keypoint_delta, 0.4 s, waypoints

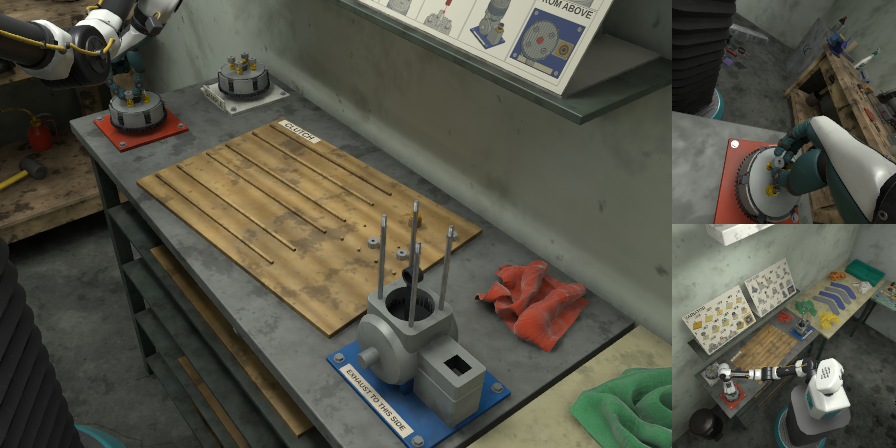R -438 657 1308, 0 100 0, -99 0 -16, 13, tips 15 32 124, 24 61 125, 6 60 125, -10 41 66, -21 39 60. Base. Camera 759, 0 61 79, 100 0 0

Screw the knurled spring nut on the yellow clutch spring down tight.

R501500499482500484514500516t502516495i498493498m500494497r500500497l500500497 B500500500
